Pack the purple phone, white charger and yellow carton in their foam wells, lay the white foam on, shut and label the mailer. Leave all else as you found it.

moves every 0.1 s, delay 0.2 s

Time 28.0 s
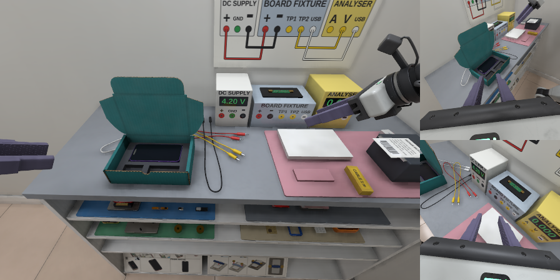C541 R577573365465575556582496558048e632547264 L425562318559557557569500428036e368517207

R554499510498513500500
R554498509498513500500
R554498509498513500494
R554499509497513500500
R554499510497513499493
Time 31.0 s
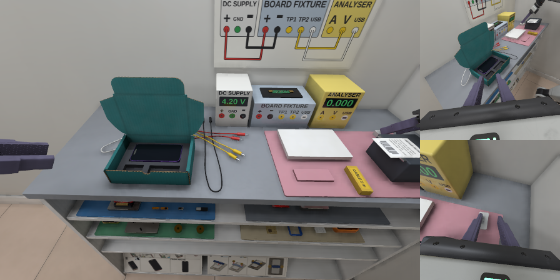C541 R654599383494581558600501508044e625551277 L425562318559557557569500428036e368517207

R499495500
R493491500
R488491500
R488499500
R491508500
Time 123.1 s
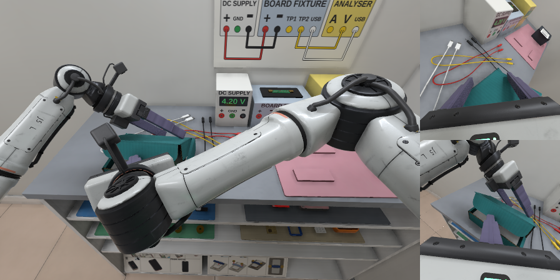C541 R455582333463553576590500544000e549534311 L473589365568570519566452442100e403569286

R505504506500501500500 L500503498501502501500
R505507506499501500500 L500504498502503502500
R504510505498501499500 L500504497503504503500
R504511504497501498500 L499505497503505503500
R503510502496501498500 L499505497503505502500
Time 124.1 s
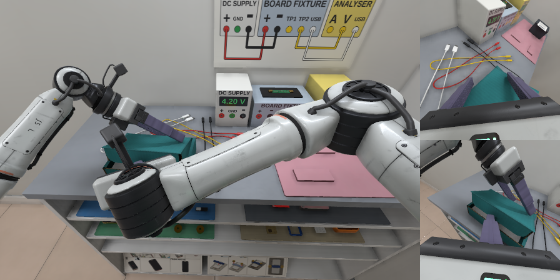C541 R456588334464561571590501544000e550536311 L473590364568570519562458433100e402570285

R502504503490501494500e496492499 L499504498502502501500
R502504502490501495500 L499504498502503502500
R502504502491501495500 L499504497503504502500
R502504501493501496500 L499505496504505502500
R502505500494501497500 L498506496505506503500
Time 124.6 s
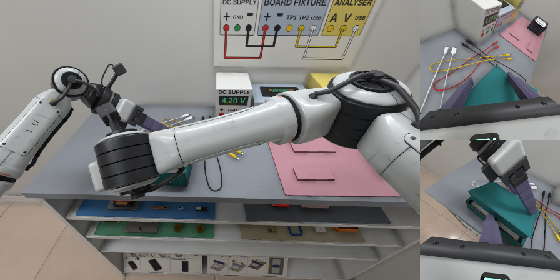C541 R457589334471576558590501544000e549533311 L473589363568570519559462429100e402569285

R502504500495501497500 L498507496504506503500
R502503500496501497500 L499507497504505503500
hold
hold
hold
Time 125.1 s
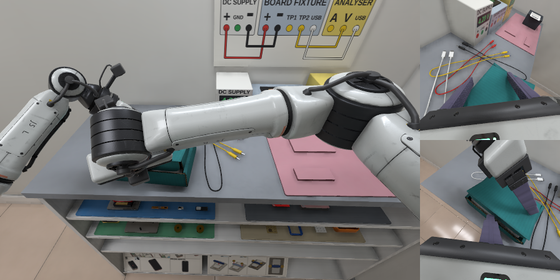C541 R457592333476584549590501544000e547533311 L472589362569570519553468422100e401570284

L499507499
R501498501
R501498498
R500497495
R500497494
R500498496
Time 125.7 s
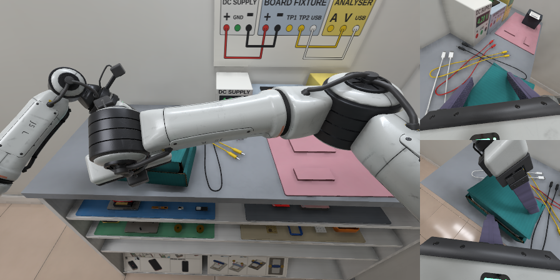C541 R457592331476584548590500543000e547533311 L472589362569570519553469421100e401570284

hold
hold
R500500500
hold
R500496497 L499503500
R500488493500499500500 L499496501
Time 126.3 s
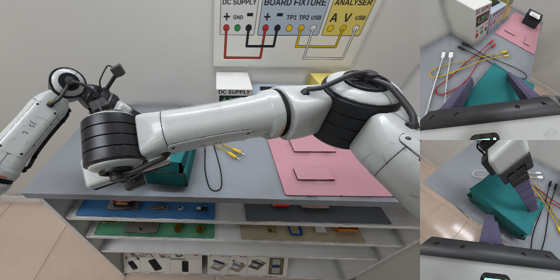C541 R457591330477584549590500543000e546533310 L472589362569570519553469421100e401570284

R507484491501497501500 L500488500501500502472
R521485491502494502500 L500479497501500501500
R532487493504491503500 L497478492501502503460
R537489494505489503500 L493483488502506506460
R539491494505488503500 L490489487503509508462
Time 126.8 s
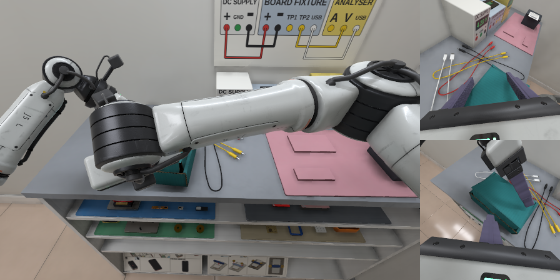C541 R463585326471582550587501549000e552530311 L472583361568571519553470421085e400567285

R540491494504488503500 L488494486504511510500
R537492495504489503500 L487496485505511511487
R530493495503491502500 L486497485505511511500
R520495496502494501500e530497488 L486498486504511511487
Re514498495 L486498486504512512500
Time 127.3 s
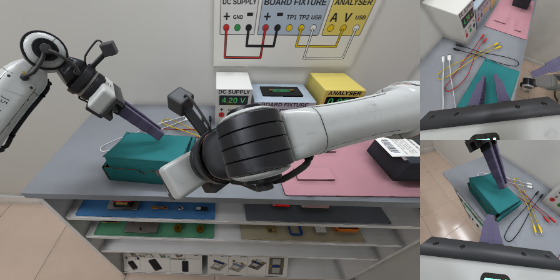C541 R484579322455575549574501567000e588531307 L465578352556582513541487410023e396560286

R502500500 L487498486504511511489
L488498487503510510500
L491499491502507508500
L496499496
L499500499500501500500
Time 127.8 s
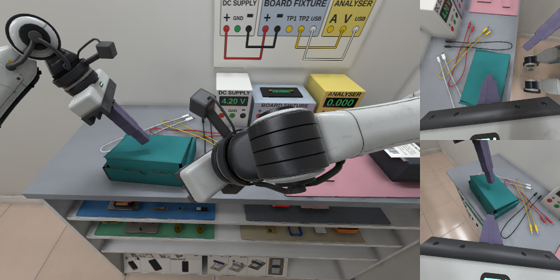C541 R487579322454574548572500569000e592531305 L459578346542590510525499403000e395556286

L500500500
L500500501500500500500
L500503499
L500510495
L499514494
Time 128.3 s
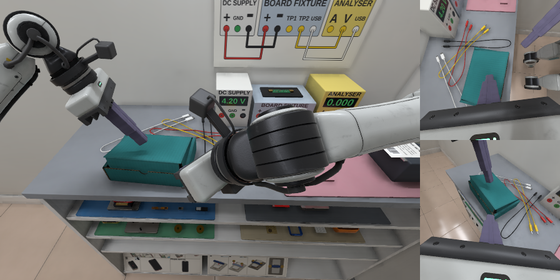C541 R487579322454574548572500569000e591531305 L458578345541591510524500403000e394556286

L500513496
L500509497
L500508497
L500507498
L501509497
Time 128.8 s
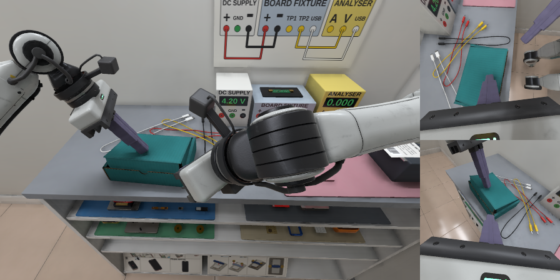C541 R487579322454574548572500569000e591531305 L458584343541591511524500403000e392559283

L501511496
L501514495
L501515495
hold
hold
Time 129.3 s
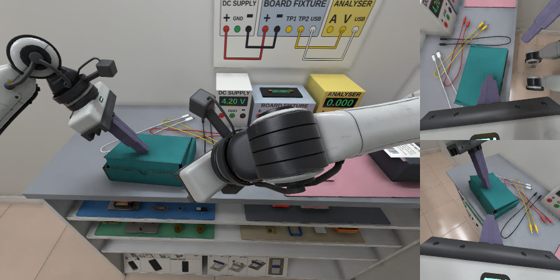C541 R487579322454574549572500569000e591531306 L458584343542590513524502403000e391560282

R489505503500503500500 L501511496
R477509505501507501500 L500506497
R465514507502511501500 L500502498
R458517507502513501500e434507513 L499497499
R454518507502515501500e429508508 L500489501
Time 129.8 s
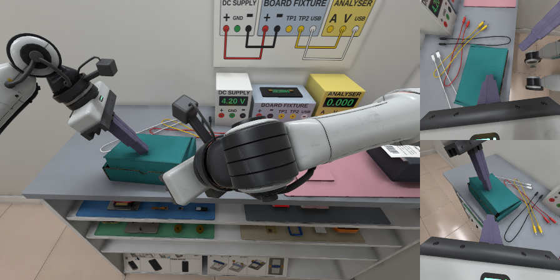C541 R478583324458573553579500562000e578533310 L458584343541591511524501403000e392559282

R455518507502515501500e433510502 L502484505499499499521
R463515505502512502500 L507488511497494495500
R473511503502509502500 L512497516495490491540
R486506502 L514502518494489490500
L514504519494488490540
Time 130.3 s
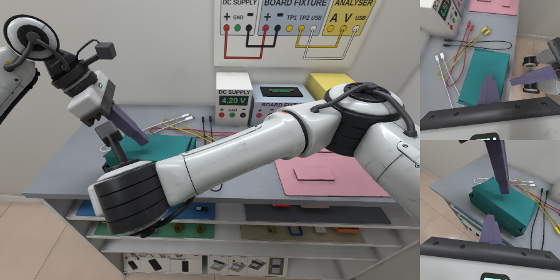C541 R457591326471571564591500542000e547538310 L461578347546588510531494405019e395557286

R500500501500500500500 L514504519494488489521
L514504519495487489521
R500500500 L513504520495487489500
L513505519494488490520
L514506518495488490500
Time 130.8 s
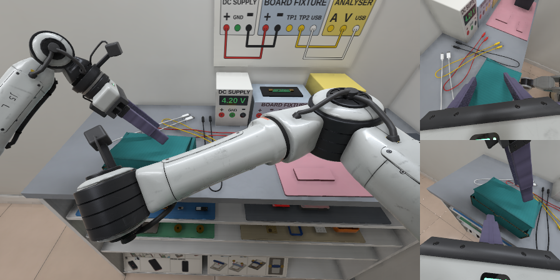C541 R456592327471571565591500541000e545538310 L468581358561578512549475416080e400561288

L512509517496489491500
L507514509497493494500
L502517501499497497500
L500516497
L499512496
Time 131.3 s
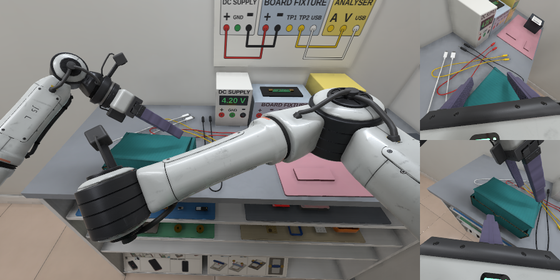C541 R456591327471571565591500541000e545538310 L473587364569571516557462427100e403566287

L500507498
hold
hold
hold
R500500505
R501500510
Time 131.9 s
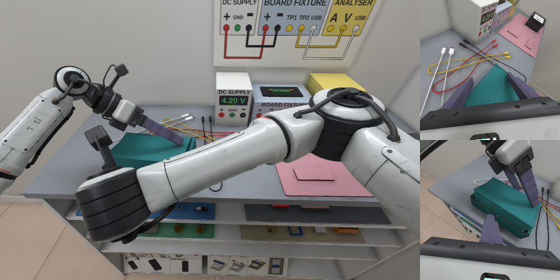C541 R456591327471571565591500541000e545538310 L473590363569571517557463427100e402568286

R501500511
R501500509
R501500508
R501500507
R501499507
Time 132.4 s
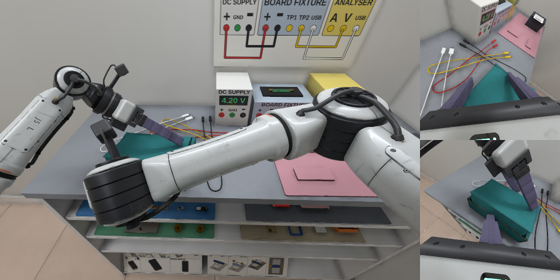C541 R456591331471571565591500541000e547538311 L473590363569571517557463427100e402568286

R501499507
R501497506
R501496505
R501495505
R501495505
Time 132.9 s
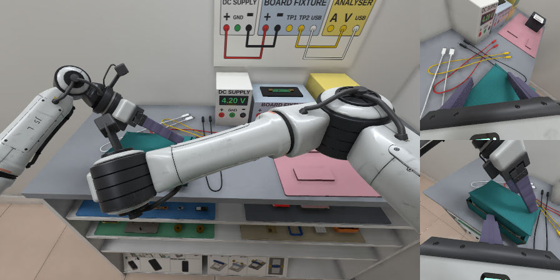C541 R456590333471571564591501541000e548538311 L473590363569571517557463426100e402568286

hold
hold
hold
R501499500
R501499497
R501499495
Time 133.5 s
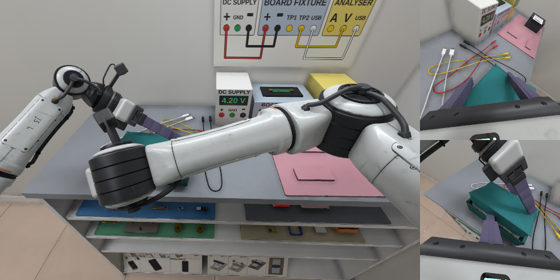C541 R456589333471571564591501541000e548537311 L473589363569570517556462426100e402568286

R501500495
R500500496
hold
hold
hold
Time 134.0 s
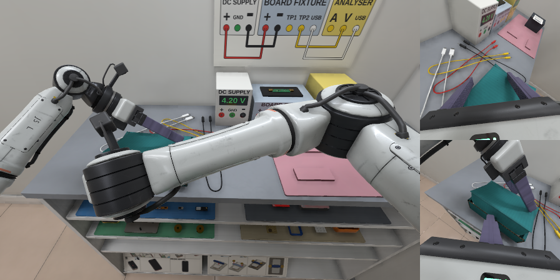C541 R456589331471571565591500541000e547537311 L473589363569570517556462427100e402568286

R500492495 L500495500499500501503
R502484490500499500500 L500487500499500501467
R512483489500495500500 L499479497501500501500
R526487491499492499500 L497477493501501501460
R535489492498489499500 L494481489503505505460
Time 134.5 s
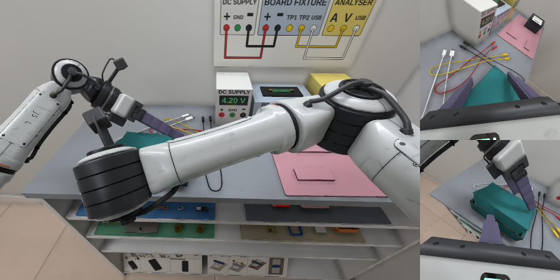C541 R458584328469571564590500543000e550535311 L473584363568571517557463427103e402566287

R539491492498487499500e558493499 L490487487505510508460
R541491492498486498500e562491494 L487493485505512510460
R540492492498487498500 L487495485505513511460
R535493493498489499500 L486497486506513511500
R528494495499491499500 L486497486506513511462
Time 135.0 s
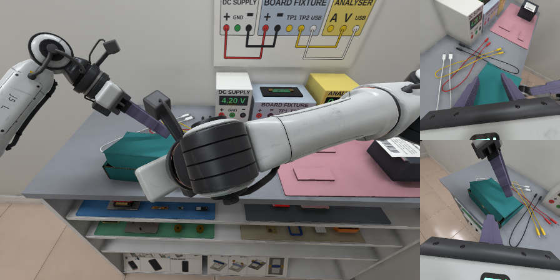C541 R479578323457573553578500563000e580531309 L468578356560579512548477415049e399559287

R515497497499495499500 L486497485506513511500
L486496486506513511489
L486497487506512511500
L488497489505510509500
R501500500500500500500 L493498493502506505500
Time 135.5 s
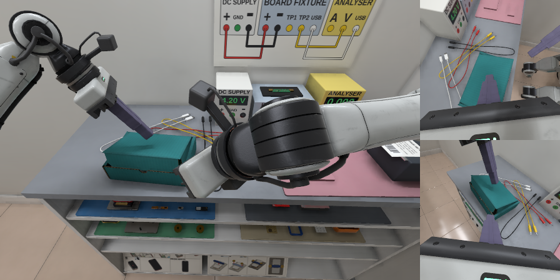C541 R486577322453574548572500569000e591531305 L460576348545589510529496404000e395554287

L497500498500502502500
hold
hold
R501509506500497500500
R502518513501494501500
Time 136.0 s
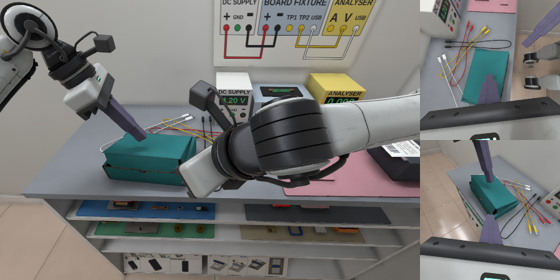C541 R487577322453574548572500569000e592531305 L458576346541591510524500403000e394553287

R508527519502492503500
R513532521502491503500
R514531526502488503500e532518480
R512527530502486504500e525509482 L500500500
R511524532503485505500
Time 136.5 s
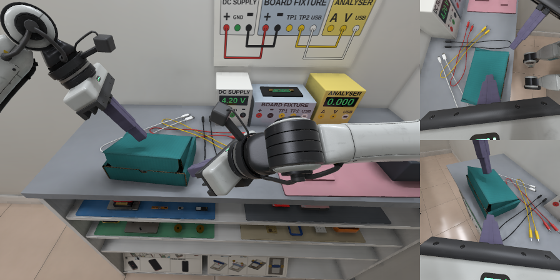C541 R490589330445571543562501578000e601540300 L458576346541591510524500403000e394553287

R509521531503484505500
R506517527503487504500
R504511522503490503500
R502506512
hold
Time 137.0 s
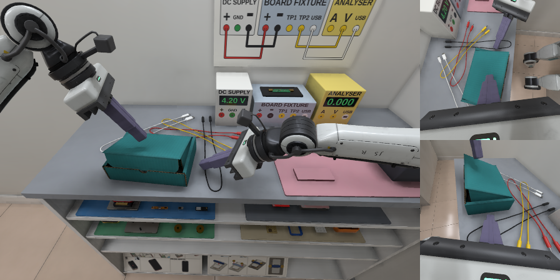C541 R495601347429564529538501592000e609544294 L458576346541591510524500403000e394553286

hold
hold
hold
hold
R483500502
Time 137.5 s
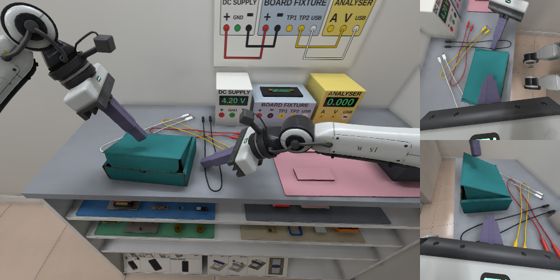C541 R495602348429564528537500593000e609545295 L458576346541591510524500403000e394553287

R469500503
R476500502
R494500501
R512500499
R521500498e515497490
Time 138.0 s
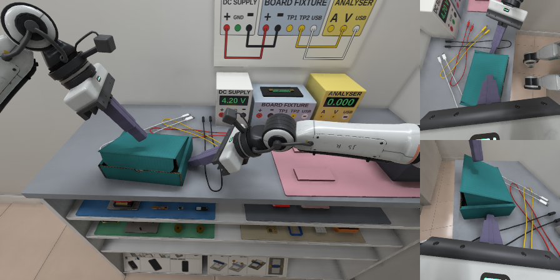C541 R487602349429564528537500593000e602545299 L458576346541591510524499403000e395553286

R515500498e512497492
R505500499e505497497
hold
hold
hold
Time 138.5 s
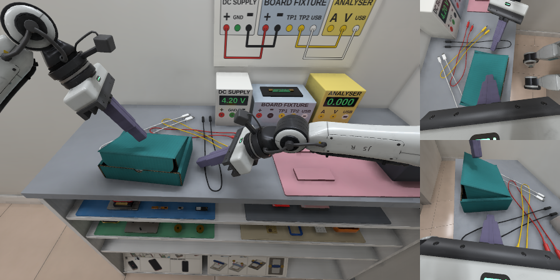C541 R493602349429564528537500593000e607544296 L458576346541591510524499403000e395553287

L496507497
L492514495500501500500
L492516495
L495513496
L498509497
L499509497
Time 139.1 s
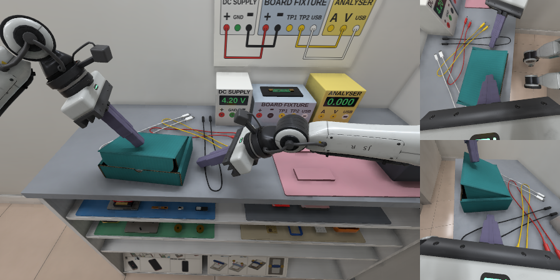C541 R493602349429564528537500593000e607544296 L456580345541591509523500403000e392556284

L499508498
L500508498
L500508497
L500510497
L500513496
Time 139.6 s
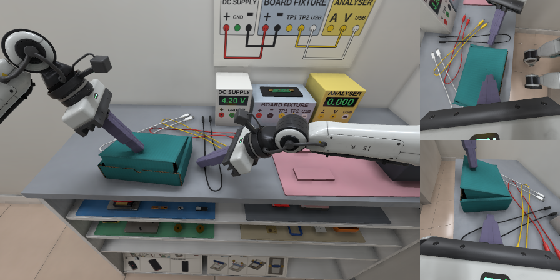C541 R493602349429564528537500593000e607544296 L455583344541590510523500403000e390558282

L501515495
hold
hold
R502494494497504497500
R504488487493508494500
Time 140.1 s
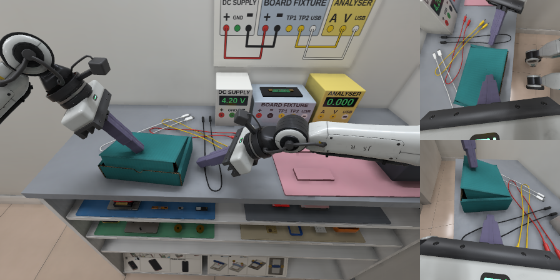C541 R493602349429564528537500593000e607544297 L455583344542590512524502403000e390558281

R506484484492511493500
R506485483491512492500
R504487481490512492500
R501491479490512492500
R498495477490512492500
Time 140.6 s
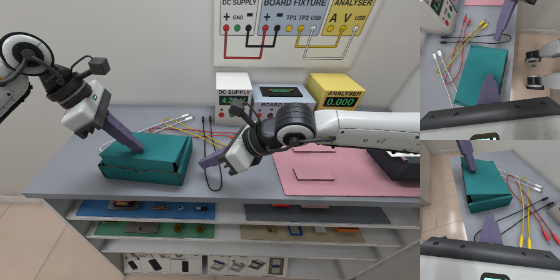C541 R495595341442575531553507585000e605535298 L455583344542590512524502403000e390558281

R495498477490512491500
R494501476490512491500
R493502475490512492500e473483512
R493501475490512492500e471483511
R494501475491512491500e469488511
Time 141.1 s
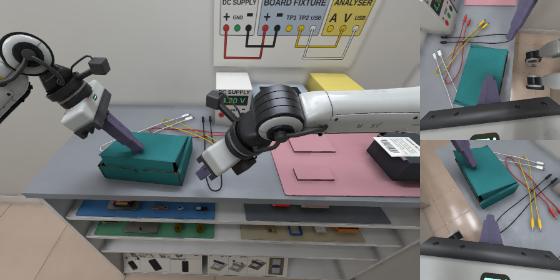C541 R494593328461588527572511569000e593527304 L455583344542590512524502403000e390558281

R493501475491512492500e469489509
R493503476490513492500e469491508
R493507478490512492500
R493512481490512492500
R494521488491511492500
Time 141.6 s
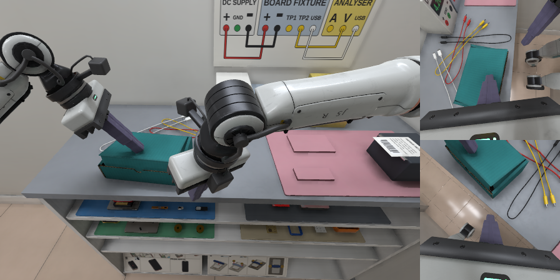C541 R491594315478596519586510550000e580522308 L455583344542590512524502403000e390558281

R494528496492510493500
R494532501493509495500
R494533503494508495500
R495530503495506496500
R496524502496505497500
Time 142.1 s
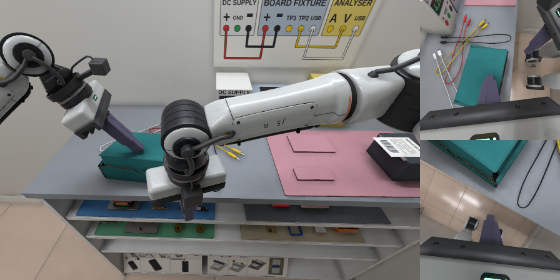C541 R487606310494600506595504530000e565527311 L455584344542590512524502403000e390558281

R498514502498503498500
hold
hold
hold
hold
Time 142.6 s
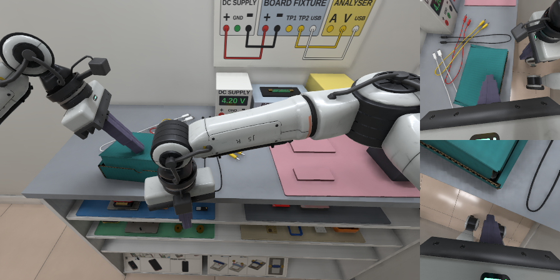C541 R486616311500600500597500523000e559533312 L455584344542590512524502403000e390558281

hold
R499500502
hold
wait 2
R498490501504499501500 L500511496
R495477502508499503500 L500506497
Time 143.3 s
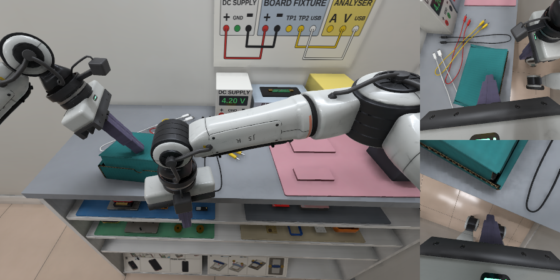C541 R486616311500600500597500523000e559533312 L455584344542590512524502403000e390558281

R492465504512498504500 L499502498
R490459504515497505500 L499497499
R484463506516496505500 L500489501
R479473508516496505500 L502484505499499499520
R473484511516496505500e480484495 L507488512497495495500
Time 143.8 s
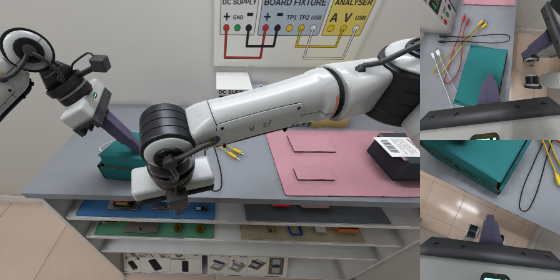C541 R482600312492598520596502527000e560523311 L455582343541591509523500403000e390557282

R468492513516497505500 L511497516495490492540
R466496515516497505500 L514502518494488490500
R465497515517496506500 L515504519494488490540
R467498515516496506500 L514504520495488490524
R469498516515497505500 L514505519495488489526
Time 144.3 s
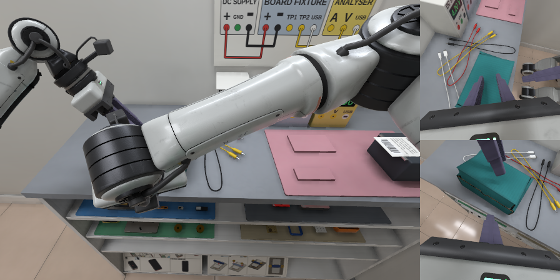C541 R464592320480584550594501534000e546516308 L461579352552585509538486408055e396557287

R475498517513497504500 L514505519494488489500
R483498516510497503500 L514505520494488489520
R492499511 L514506519495488490500
R498500504502500501500 L512509516495489491500
R500500500501500501500 L507514509497493494500
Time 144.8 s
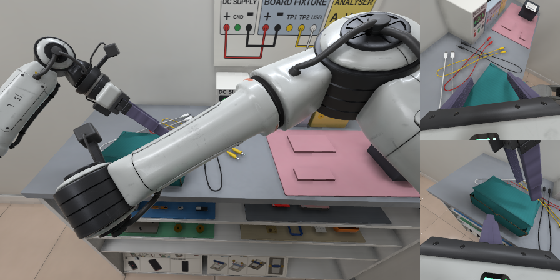C541 R452591328473571565592500539000e538517306 L469582362566574513552467421100e401561288

L503517501
L500516497
L499513496
hold
L500503499500499500500
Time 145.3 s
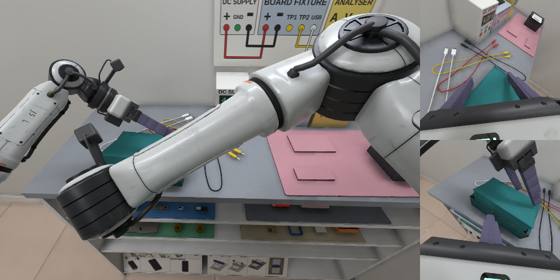C541 R452591328472570565592500539000e538518306 L470589364569571515555462425100e401566286

hold
L499500500500500500500
hold
hold
hold
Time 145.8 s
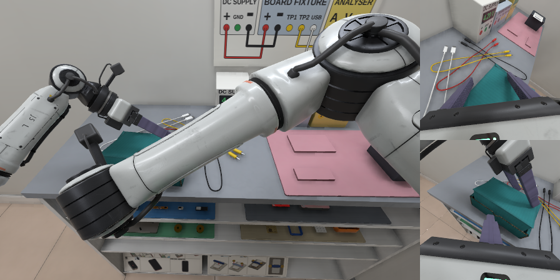C541 R452591328472570565592500539000e538518306 L470590363569571516556462426100e401567286

hold
R500500499
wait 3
R501500505
R501500510
R502501511
R501501509
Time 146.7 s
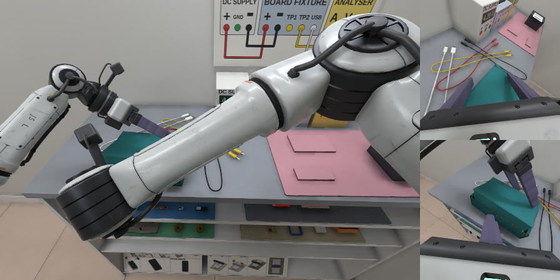C541 R453591328472570565592500539000e538518306 L470590363569571516556463426100e401566286

R501500508
R501500507e502497500
R501499508
R501498508
R502496506
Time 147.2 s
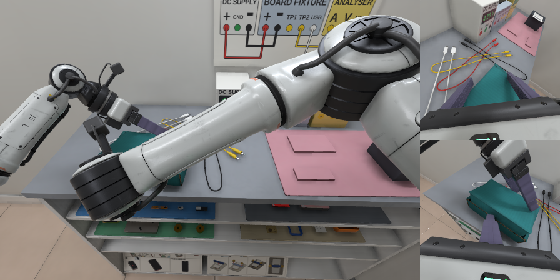C541 R453591333472571565592500539000e540518307 L470590364569571516555463426101e401566286

R501495505
R501495505
R501495505
hold
hold
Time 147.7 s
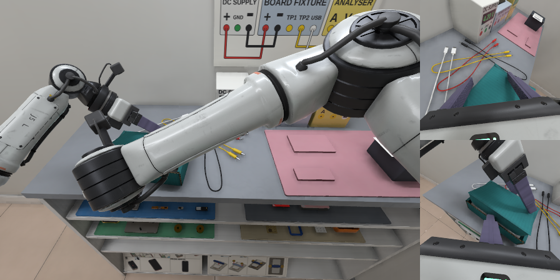C541 R453590334472571565592500539000e541517307 L470590364569571516555463425101e401566286

hold
R501499500
R501499497
R500499495
R500499495
hold
